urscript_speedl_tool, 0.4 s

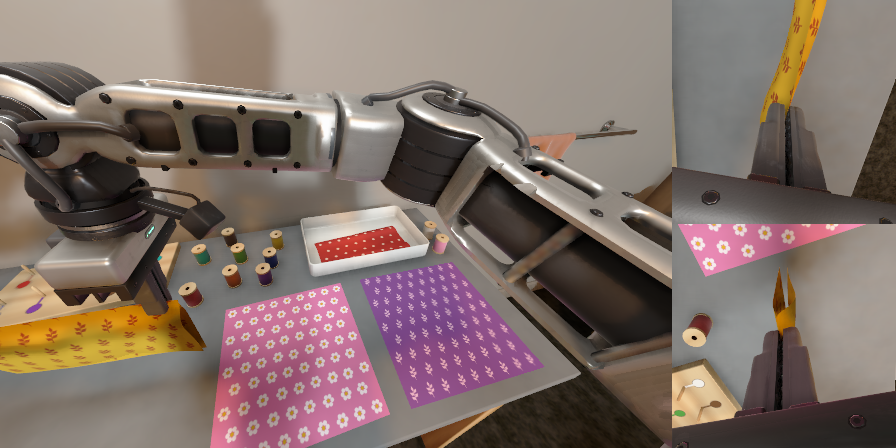R -219 240 163, -12 99 -3, 21 -1 -98, 2. L -423 240 119, 13 99 3, 21 0 -98, 2. Base. Camera 424, 0 60 80, 100 0 0

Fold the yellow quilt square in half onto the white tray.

speedl(in_tool([0.102, -0.046, -0.021, 0.07, -0.01, -0.03]), a=5) # right
rq_move(254) # right
speedl(in_tool([0.103, -0.041, 0.007, 0.05, -0.01, -0.02]), a=5) # left
rq_move(246) # left
set_base([0.000, 0.000, 0.000])
